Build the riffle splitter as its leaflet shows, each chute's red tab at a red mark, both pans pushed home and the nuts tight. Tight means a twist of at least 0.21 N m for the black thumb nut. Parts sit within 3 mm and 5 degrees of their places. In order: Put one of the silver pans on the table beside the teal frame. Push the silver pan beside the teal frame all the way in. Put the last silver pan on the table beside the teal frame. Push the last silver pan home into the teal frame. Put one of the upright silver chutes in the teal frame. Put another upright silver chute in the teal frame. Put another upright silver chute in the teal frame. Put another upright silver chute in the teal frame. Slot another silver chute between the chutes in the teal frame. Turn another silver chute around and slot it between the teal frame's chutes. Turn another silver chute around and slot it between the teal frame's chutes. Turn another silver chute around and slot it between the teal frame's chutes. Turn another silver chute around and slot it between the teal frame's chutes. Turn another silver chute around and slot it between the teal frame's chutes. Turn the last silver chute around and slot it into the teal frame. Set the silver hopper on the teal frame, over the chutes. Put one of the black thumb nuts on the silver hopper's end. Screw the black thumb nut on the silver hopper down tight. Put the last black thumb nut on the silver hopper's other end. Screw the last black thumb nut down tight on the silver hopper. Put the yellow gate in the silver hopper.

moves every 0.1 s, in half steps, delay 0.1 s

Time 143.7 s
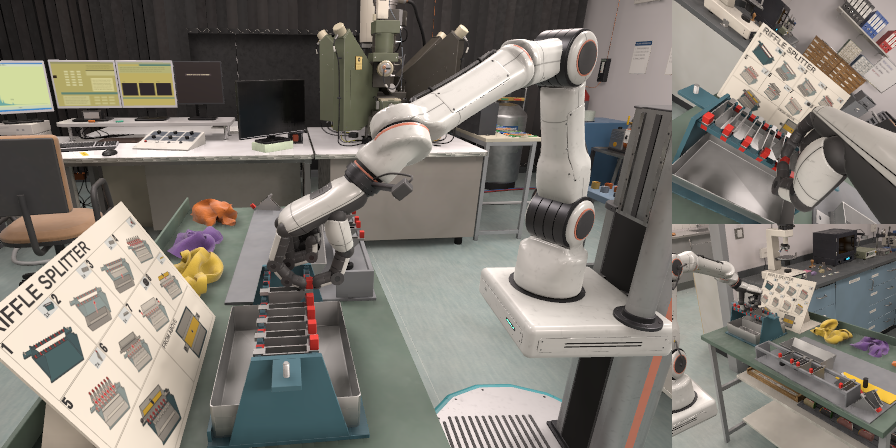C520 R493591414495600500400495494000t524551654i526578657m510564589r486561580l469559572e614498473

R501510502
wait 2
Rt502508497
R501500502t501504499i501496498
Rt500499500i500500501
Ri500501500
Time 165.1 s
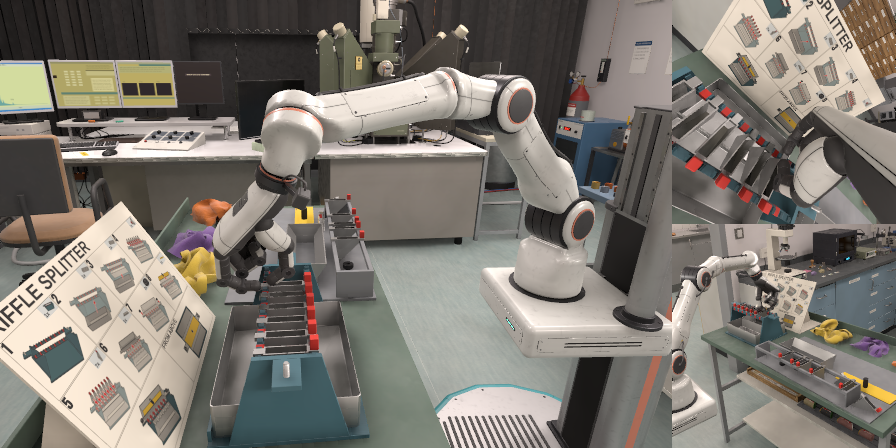C520 R475594422528592527405530494000t524555655i525588656m509564589r486561579l469559572e581518459

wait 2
Rt501507497i500495499
Rt500502499i500499500
Rt500499500i500501500
Rt500498500i500502500
Rt500497500i500503500
Rt500497500i500503500
Rt500493500i499504500m500499503r500499502l500499502
Rt500491500i499502500m500499508r501498506l500498505
Rt501492500i499500500m500499508r500498504
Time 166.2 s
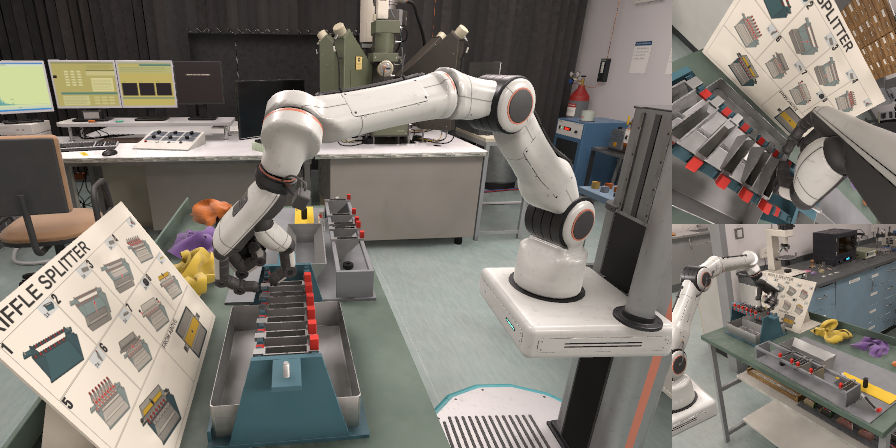C520 R475594422528592527405530494005t524551655i525592656m509563590r486561580l469559572e581518459

Ri500498500m500500509r499498508l501498507
R501494502m500500508r499500506l501500505
R499488498t501499500m499500506r500500505l500501504
R497482495r500500503l500500502
R497478495m500500502l500499502
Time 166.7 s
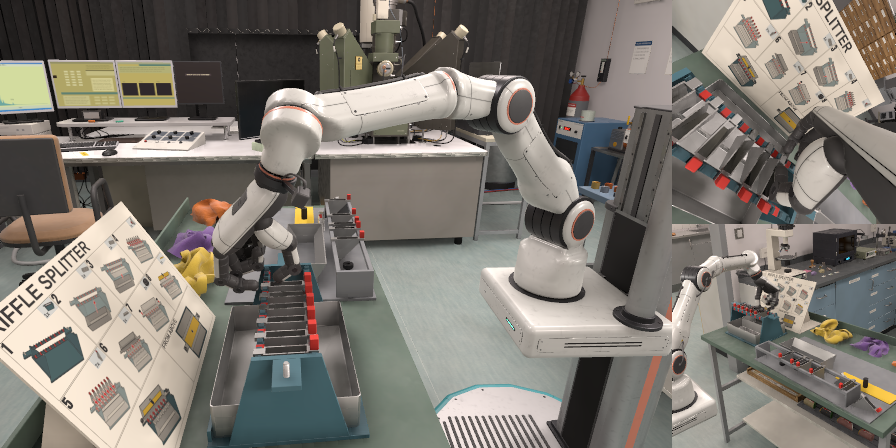C520 R475593422528592527405530494013t525543655i524591656m509562604r486559590l469557581e581518459

R498478497r500499502l501499501
R499484498i500499500r500499502l501499501
Rl501499501
hold
hold
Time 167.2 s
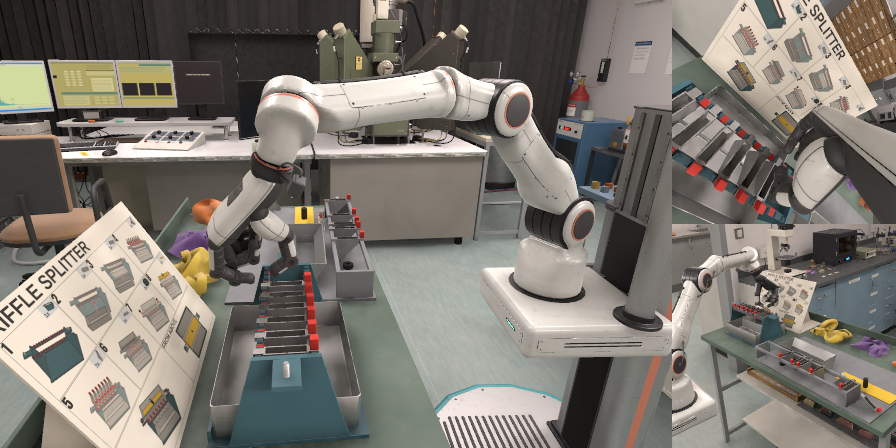C520 R474589420528592527405530494013t525542655i524591656m509562605r486557593l470555584e579520458

hold
hold
R502498503
R502498506
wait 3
R503492501
R503480501e499484498
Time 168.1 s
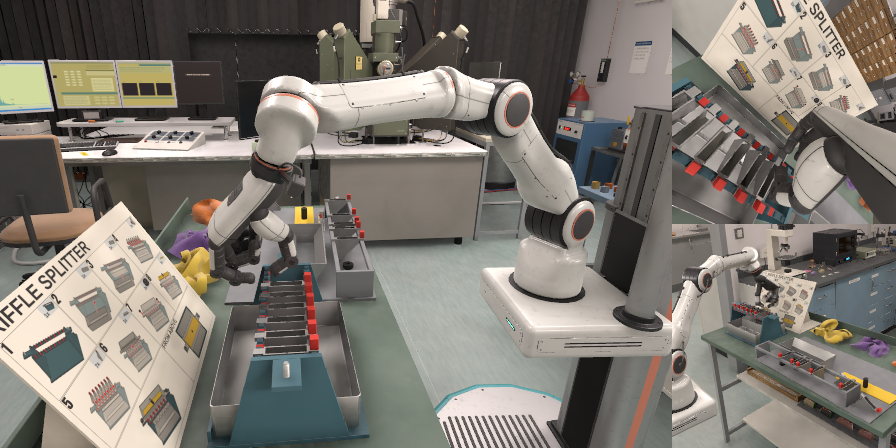C520 R474589421528592527405530494013t525542655i525591656m509562605r486557593l470555584e579519458

R501470502e499472498
R502470503e497470499
R502486503e497486499
hold
hold
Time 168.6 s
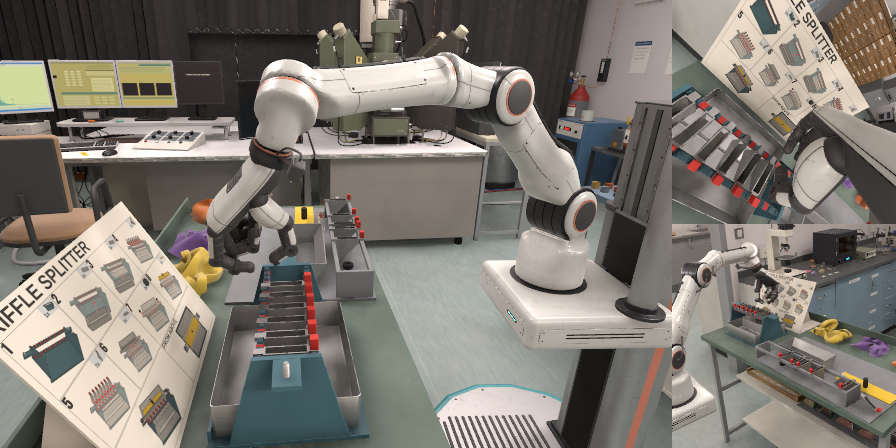C520 R474584421528592527405530494013t525542655i525591656m509562605r486557594l470555584e579514458

hold
hold
B500499500
B501494500
B502486500
B504477500
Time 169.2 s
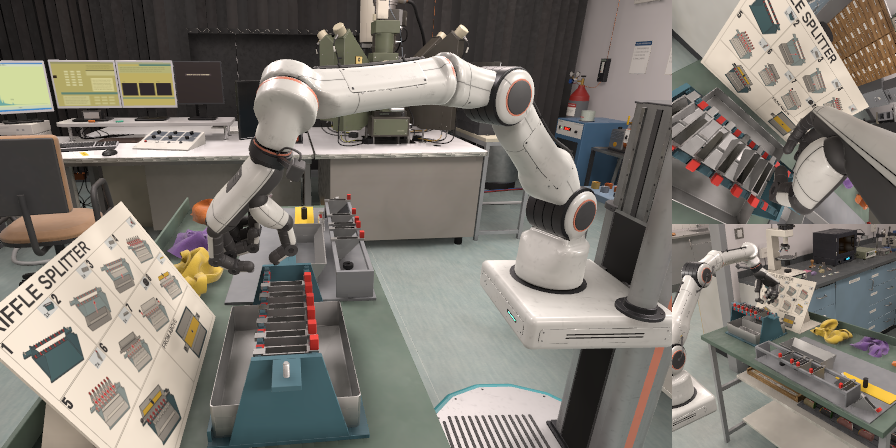C520 R474584421528592527405530494013t525542655i525591656m509562605r486557594l470555584e579514459

B505469501
B506462501
B507456501
B508449501
B509444501
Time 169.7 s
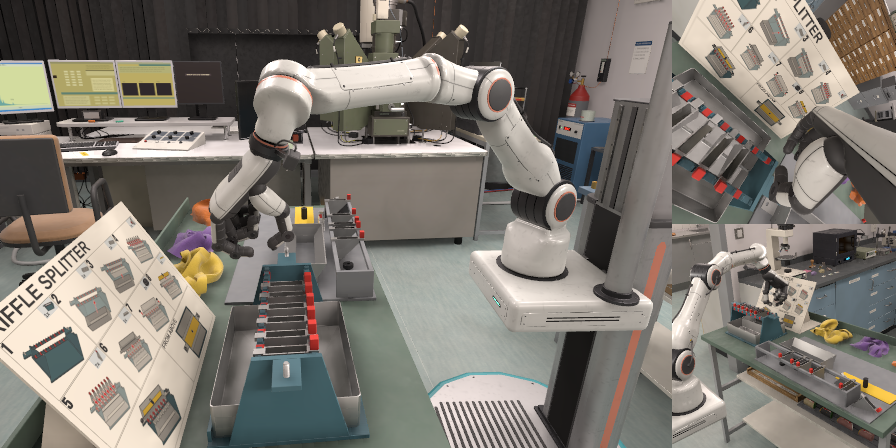C520 R471584439528592527405530494013t525542655i525591656m509562605r486557594l470555584e576514477

B510439500
B510436500
B511432501
B511430502
B511430501
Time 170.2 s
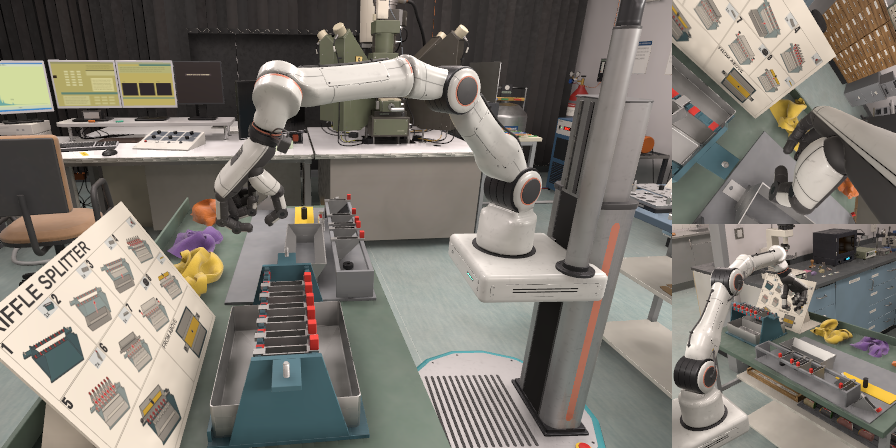C520 R465584472528592527405530494013t525542655i525591656m509562605r486557594l470555584e570514510

B511432501
B511433501
B510435501
B510439501
B509442501
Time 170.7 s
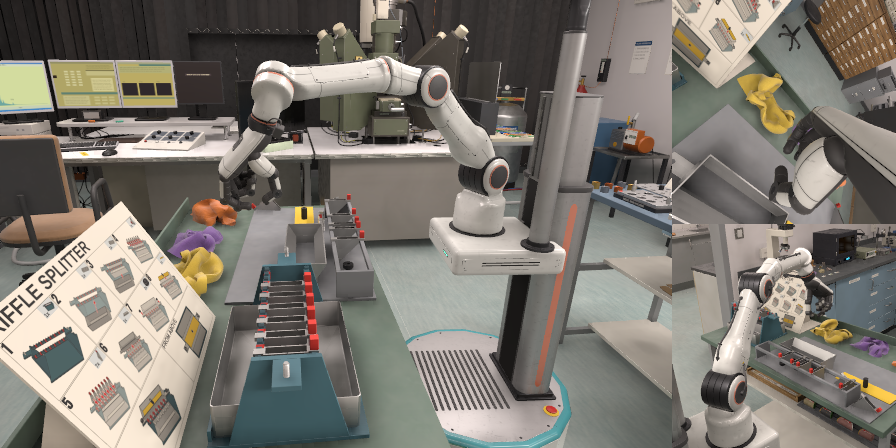C520 R458584508528592527405530493013t525542655i525591656m509562605r486557594l470555584e563514546

B508448500
B507455500
B507462501
B505469501
B504477500
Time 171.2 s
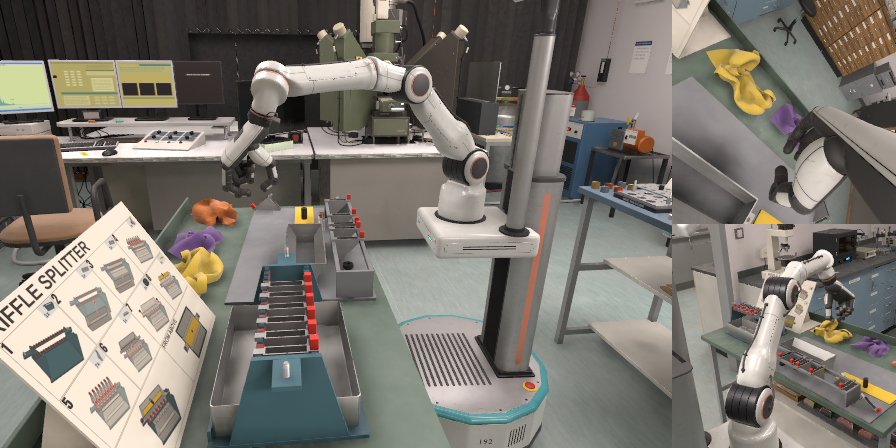C520 R453584535528592527405530493013t525542655i525591656m509562605r486557594l470555584e558514573

B502485500
B501493500
hold
hold
hold
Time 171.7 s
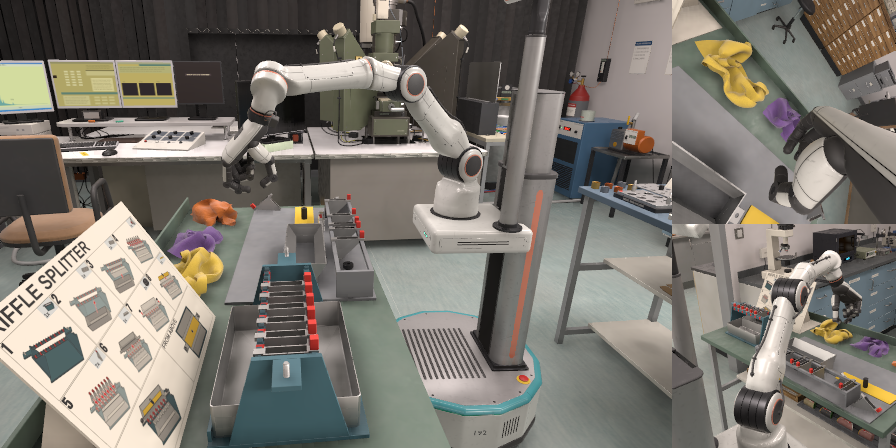C520 R452584542528592527405530493013t525542655i525591656m509562605r486557594l470555584e557514580

hold
R503482505
R508470509498496501500
R517478515494486506500
R526498521490476511500
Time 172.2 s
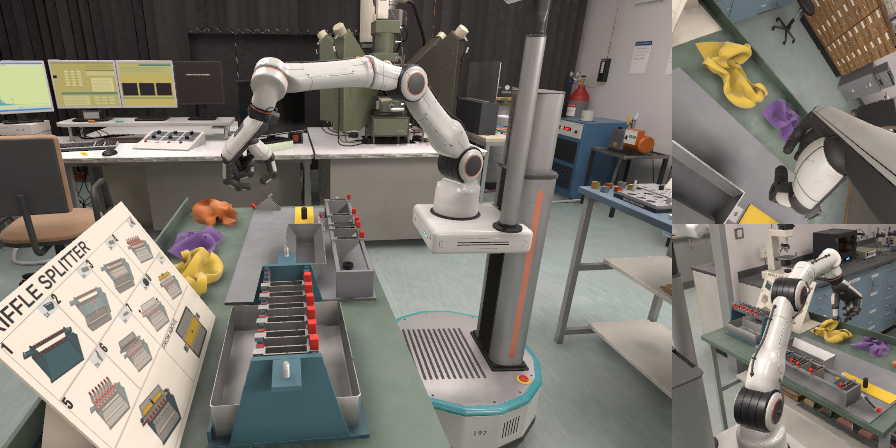C520 R452581542527592527405530492013t525542655i525591656m509562605r486557594l470555584e558513581

R533508529487470513500
R535512532484468513500
R536516534484468513500
R536518534483468511500
R535518535482468509500
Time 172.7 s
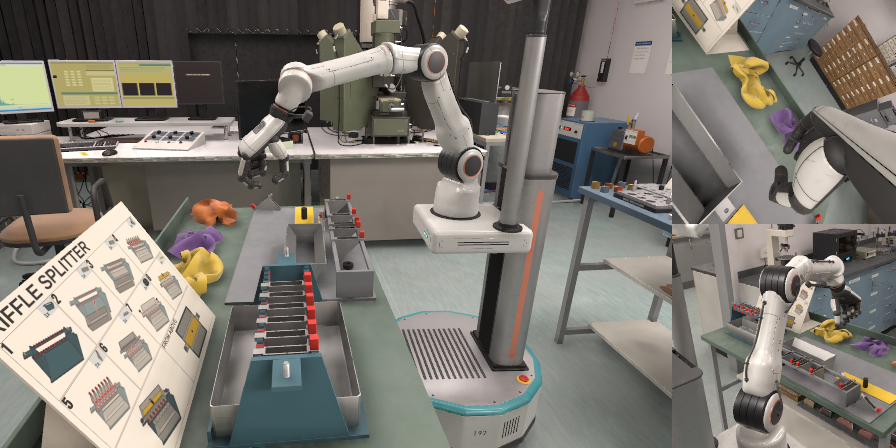C520 R459583549510597522409518463013t525542655i525591656m509562605r486557594l470555584e575498593

R535516535481468508500
R535516535480468506500
R532516534480470506500
R530518535482470505500
R530518535481468503500
